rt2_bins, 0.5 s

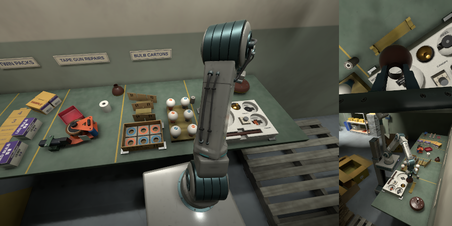R 487 -311 165, 1 1 -100, -59 -80 -1, 31. Base. Camera -3 134 668, 60 -13 -79, -22 -98 0

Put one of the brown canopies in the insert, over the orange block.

0 54 68 131 127 127 137 188 128 128 128
